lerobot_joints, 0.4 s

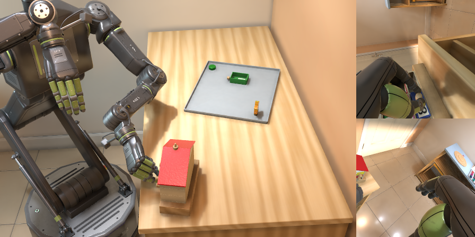R joints 124 38 -88 104 -96 102 -99, 473 -162 360, -1 0 -100, 94 -34 -1, 96, tips 15 -12 123, 21 106 124, 4 106 125, -13 107 122, -28 104 102. L joints 55 8 -68 85 1 -69 -1, 609 -23 53, 64 45 -63, -57 82 1, 1, tips 15 -34 124, 16 -57 126, 7 -44 65, -10 -42 57, -22 -41 53. Torso joints 326. Base. Camera 1353 -618 1000, -58 54 -61, 71 71 -4
{"right_j1.pos": 123.6, "right_j2.pos": 37.9, "right_j3.pos": -87.8, "right_j4.pos": 103.5, "right_j5.pos": -95.8, "right_j6.pos": 102.2, "right_j7.pos": -99.0, "right_grip.pos": 100, "right_thumb_x.pos": 15.0, "right_thumb_y.pos": -12.0, "right_thumb_z.pos": 123.1, "right_index_x.pos": 21.1, "right_index_y.pos": 105.6, "right_index_z.pos": 124.2, "right_middle_x.pos": 4.0, "right_middle_y.pos": 106.3, "right_middle_z.pos": 125.3, "right_ring_x.pos": -12.5, "right_ring_y.pos": 106.7, "right_ring_z.pos": 121.6, "right_little_x.pos": -28.1, "right_little_y.pos": 104.4, "right_little_z.pos": 102.2, "left_j1.pos": 54.8, "left_j2.pos": 7.6, "left_j3.pos": -68.2, "left_j4.pos": 85.1, "left_j5.pos": 1.4, "left_j6.pos": -68.8, "left_j7.pos": -1.2, "left_grip.pos": 2, "left_thumb_x.pos": 14.9, "left_thumb_y.pos": -34.3, "left_thumb_z.pos": 124.1, "left_index_x.pos": 15.8, "left_index_y.pos": -57.5, "left_index_z.pos": 125.6, "left_middle_x.pos": 6.7, "left_middle_y.pos": -44.2, "left_middle_z.pos": 64.7, "left_ring_x.pos": -9.7, "left_ring_y.pos": -41.7, "left_ring_z.pos": 57.4, "left_little_x.pos": -21.8, "left_little_y.pos": -41.3, "left_little_z.pos": 52.6, "t1.pos": 326.2, "forward.pos": 0.0, "left.pos": 0.0, "turn_left.pos": 0.0}

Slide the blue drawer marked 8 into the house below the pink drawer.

{"right_j1.pos": 123.6, "right_j2.pos": 37.9, "right_j3.pos": -87.8, "right_j4.pos": 103.5, "right_j5.pos": -95.8, "right_j6.pos": 102.2, "right_j7.pos": -99.0, "right_grip.pos": 100, "right_thumb_x.pos": 14.9, "right_thumb_y.pos": -12.0, "right_thumb_z.pos": 123.1, "right_index_x.pos": 21.1, "right_index_y.pos": 105.6, "right_index_z.pos": 124.3, "right_middle_x.pos": 3.9, "right_middle_y.pos": 106.3, "right_middle_z.pos": 125.3, "right_ring_x.pos": -12.6, "right_ring_y.pos": 106.7, "right_ring_z.pos": 121.6, "right_little_x.pos": -28.2, "right_little_y.pos": 104.3, "right_little_z.pos": 102.2, "left_j1.pos": 54.2, "left_j2.pos": 7.1, "left_j3.pos": -68.6, "left_j4.pos": 86.4, "left_j5.pos": 0.4, "left_j6.pos": -70.4, "left_j7.pos": -0.7, "left_grip.pos": 0, "left_thumb_x.pos": 15.1, "left_thumb_y.pos": -40.8, "left_thumb_z.pos": 122.3, "left_index_x.pos": 16.6, "left_index_y.pos": -51.0, "left_index_z.pos": 123.1, "left_middle_x.pos": 6.7, "left_middle_y.pos": -44.1, "left_middle_z.pos": 64.3, "left_ring_x.pos": -9.7, "left_ring_y.pos": -41.9, "left_ring_z.pos": 57.0, "left_little_x.pos": -21.2, "left_little_y.pos": -40.5, "left_little_z.pos": 53.3, "t1.pos": 326.2, "forward.pos": 0.0, "left.pos": 0.0, "turn_left.pos": 0.0}
